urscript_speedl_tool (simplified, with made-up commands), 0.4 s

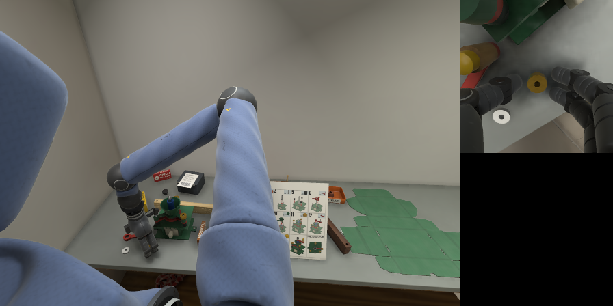R -346 776 563, 1 100 0, 70 0 -72, 37, tips 0 -31 176, 15 29 178, -15 29 178. Base. Camera 798, 0 51 86, 100 1 0

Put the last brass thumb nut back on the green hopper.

speedl(in_tool([0.000, 0.000, 0.000, 0.00, 0.00, 0.00]), a=5)
rq_move(212)
set_thumb([0.000, 0.017, 0.000])
set_index([0.000, -0.018, 0.000])
set_middle([0.000, -0.016, 0.000])
set_base([0.000, 0.000, 0.000])
